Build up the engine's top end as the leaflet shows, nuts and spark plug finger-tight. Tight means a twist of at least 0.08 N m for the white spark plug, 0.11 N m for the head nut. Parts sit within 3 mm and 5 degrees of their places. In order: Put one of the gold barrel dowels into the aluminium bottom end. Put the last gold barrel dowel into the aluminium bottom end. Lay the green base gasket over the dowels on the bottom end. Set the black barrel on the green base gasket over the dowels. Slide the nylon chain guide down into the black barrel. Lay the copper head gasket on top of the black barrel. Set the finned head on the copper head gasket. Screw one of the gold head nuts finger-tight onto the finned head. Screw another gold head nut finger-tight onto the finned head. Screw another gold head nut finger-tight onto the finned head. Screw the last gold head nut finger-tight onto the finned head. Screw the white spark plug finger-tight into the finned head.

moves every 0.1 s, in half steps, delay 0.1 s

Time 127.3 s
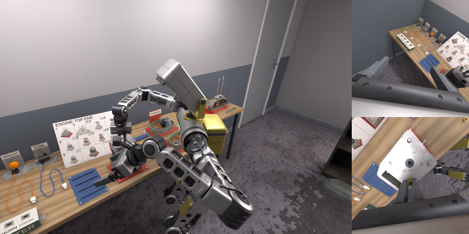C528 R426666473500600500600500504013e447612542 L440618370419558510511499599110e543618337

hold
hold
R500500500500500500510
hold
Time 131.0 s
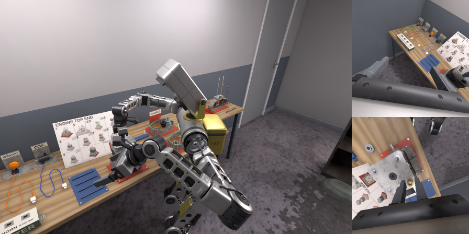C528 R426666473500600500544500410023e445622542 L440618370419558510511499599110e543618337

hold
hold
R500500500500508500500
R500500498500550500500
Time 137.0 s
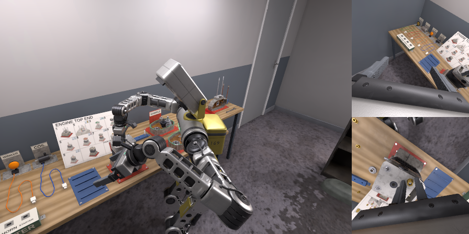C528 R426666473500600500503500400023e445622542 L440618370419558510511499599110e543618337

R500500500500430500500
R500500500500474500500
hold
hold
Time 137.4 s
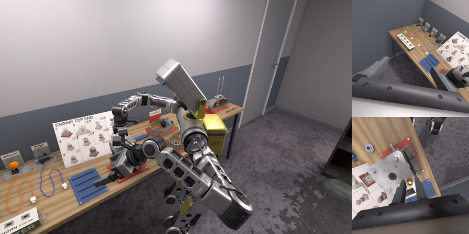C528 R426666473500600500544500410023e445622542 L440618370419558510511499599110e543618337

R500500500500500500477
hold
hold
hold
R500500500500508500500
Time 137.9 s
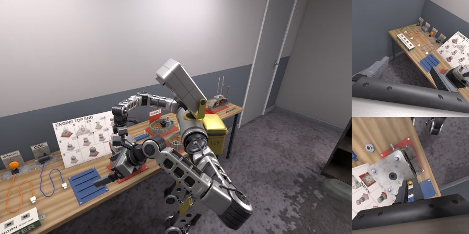C528 R426666473500600500544500410013e445622542 L440618370419558510511499599110e543618337

R500500500500550500500
R500500500500594500500
R500500500500614500500
R500500500500616500500
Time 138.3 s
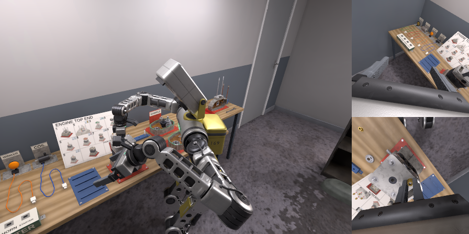C528 R426666473500600500511500401013e446622542 L440618370419558510511499599110e543618337

R500500500500618500500e502490504
R500500500500618500500
R500500500500618500500
R500500500500618500500
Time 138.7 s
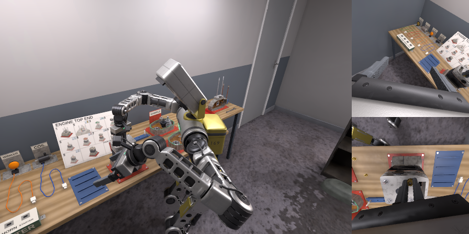C528 R426666473500600500431500427013e446620542 L440618370419558510511499599110e543618337

R500500500500618500500
R500500500500618500500
R500500500500620500500
R500500500500620500500
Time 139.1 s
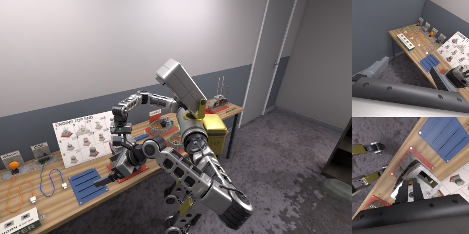C528 R426666473500600500400500506013e446620542 L440618370419558510511499599110e543618337

R500500500500618500500e502488502
R500500500500618500500
R498500500500618500500
R498500500500618500500
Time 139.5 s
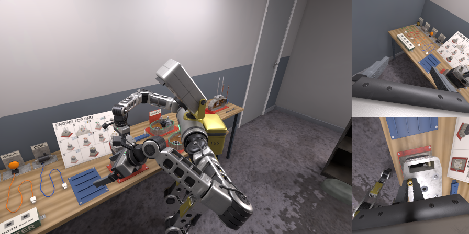C528 R426666473500600500441500581013e446618542 L440618370419558510511499599110e543618337

R498500500500618500500
R498500500500618500500
R498500500500618500500
R498500500500620500500e502486500
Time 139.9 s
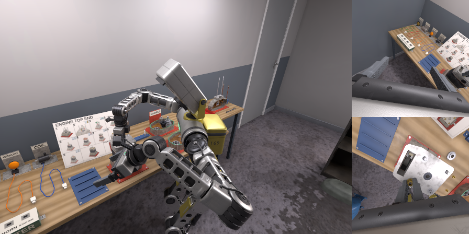C528 R426666473500600500523500597013e446617542 L440618370419558510511499599110e543618337

R498500500500620500500
R498500500500618500500
R498500500500618500500
R498500500500610500500
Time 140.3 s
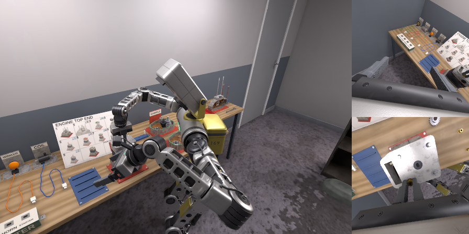C528 R426666473500600500590500544013e447614542 L440618370419558510511499599110e543618337

R498500500500570500500
R500500500500526500500
hold
hold
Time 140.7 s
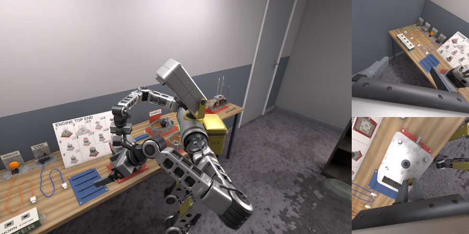C528 R426666473500600500600500493013e447613542 L440618370419558510511499599110e543618337

R500500500500500500510
hold
hold
hold
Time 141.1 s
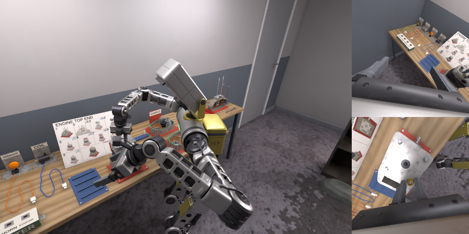C528 R426666473500600500600500493023e447613542 L440618370419558510511499599110e543618337

R500500500500492500500
R500500500500454500500
R500500500500412500500
R500500500500390500500
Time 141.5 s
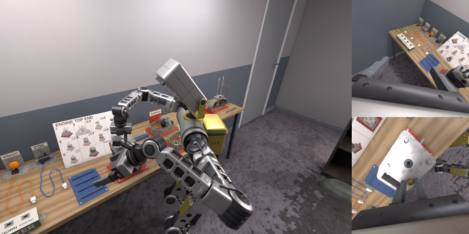C528 R426666473500600500599500516023e447614542 L440618370419558510511499599110e543618337

R500500500500386500500
R500500500500386500500
R500500500500388500500e500500500
R500500500498388500500
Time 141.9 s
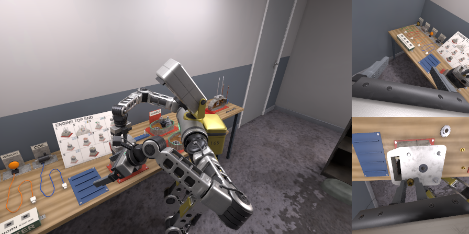C528 R426666473500600500555500584023e446616542 L440618370419558510511499599110e543618337

R500500500498386500500
R500500502500386502500
R500500500500386502500
R500500500500386500500
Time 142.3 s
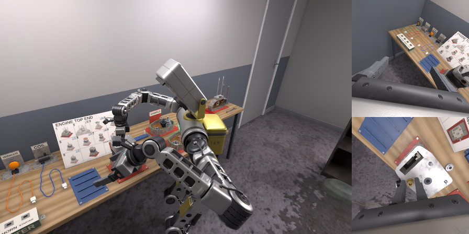C528 R426666473500600500475500597023e446617543 L440618370419558510511499599110e543618337

R500500500500386500500
R500500500500388500500
R500500500500388500500
R500500500500386500500
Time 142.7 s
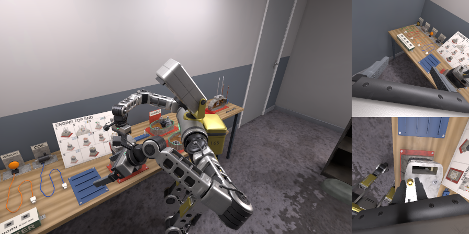C528 R426666473500600500411500546023e446619542 L440618370419558510511499599110e543618337

R500500500500386502500
R500500500500386502500
R500500500500386500500
R500500500500386500500e500500500
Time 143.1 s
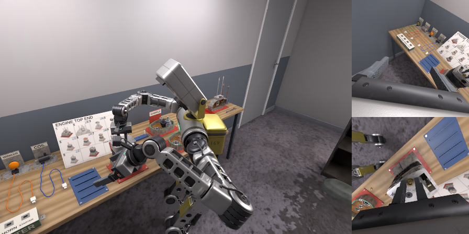C528 R426666473500600500407500464023e446620542 L440618370419558510511499599110e543618337

R500500500500394500500
R500500500500434500500
R500500500500476500500
hold
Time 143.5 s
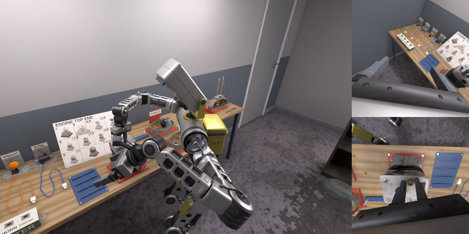C528 R426666473500600500444500417023e446621542 L440618370419558510511499599110e543618337

hold
R500500500500500500477
hold
hold
hold
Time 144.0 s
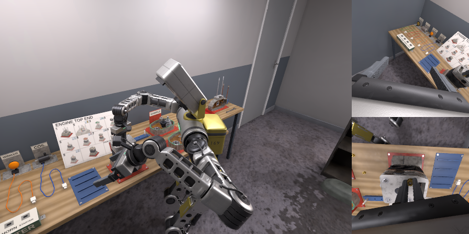C528 R426666473500600500444500417013e446621542 L440618370419558510511499599110e543618337

R500500500500508500500
R500500500500544500500
R500500500500584500500
R500500500500604500500
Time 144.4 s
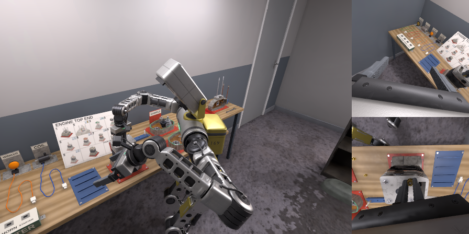C528 R426666473500600500434500425013e446621542 L440618370419558510511499599110e543618337

R500500500500608500500
R500500500500610498500
R500500500500610500500e502488502
R500500500500608500500
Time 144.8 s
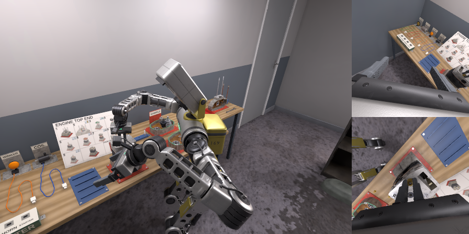C528 R426666473500600500400500494013e446620542 L440618370419558510511499599110e543618337

R500500500500608500500
R500500498500610500500
R500500498500610500500
R500500498500608500500
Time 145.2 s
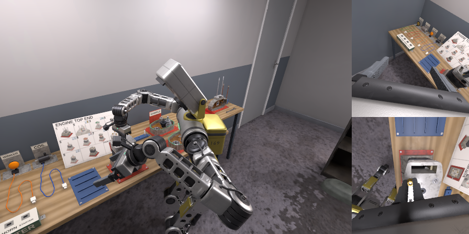C528 R426666473500600500426500568013e446618542 L440618370419558510511499599110e543618337

R500500498500608500500
R500500498500608500500
R500500498498608500500
R500500498498610500500e502488502
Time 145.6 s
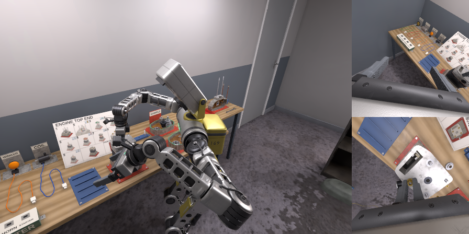C528 R426666473500600500497500600013e446617542 L440618370419558510511499599110e543618337

R500500498500602500500
R500500498500564500500
hold
R500500498498504500500
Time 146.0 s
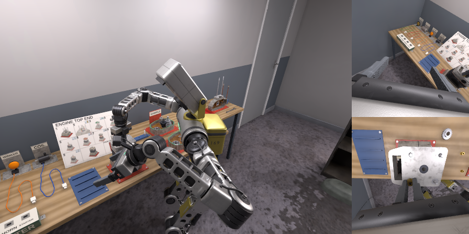C528 R426666473500600500560500580013e446615542 L440618370419558510511499599110e543618337

hold
R500500498500508500500
R500500498500544500500
R500500498498584500500
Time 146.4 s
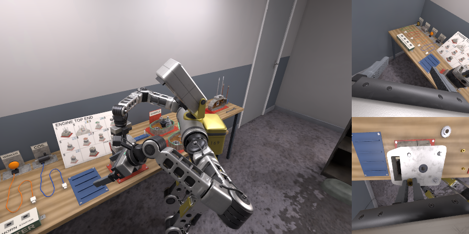C528 R426666473500600500563500578013e446615542 L440618370419558509511500599110e543618337

R500500498498606500500
R500500498498604500500
R498500500500566498500
R498500502500526498500
